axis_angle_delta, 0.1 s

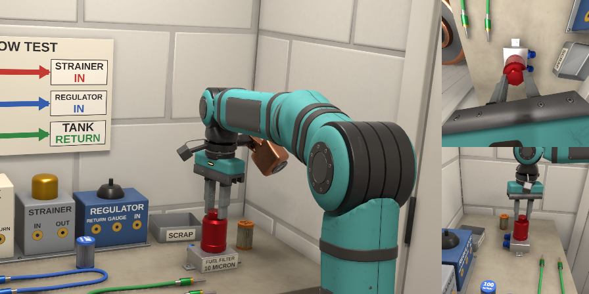R 678 -126 126, 0 0 -100, 98 21 0, 31. Camera -510 595 580, 83 -51 -22, -51 -86 7

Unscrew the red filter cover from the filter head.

position: 0.0 0.1 0.1; rotation: 0.00 0.00 1.00 34.5; gripper: 1.5
